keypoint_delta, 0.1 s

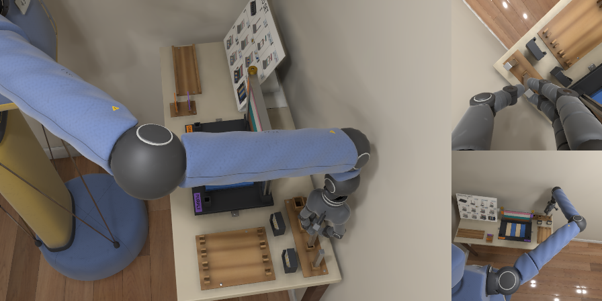R 257 1052 492, -2 100 2, -80 -3 60, 3, tips 0 -15 176, 15 9 178, -15 11 178. Base. Camera 2066, 0 81 58, 100 0 0

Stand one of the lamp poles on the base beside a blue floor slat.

R472465514496500503503501498t500512495i500491496m500491496 B500500500
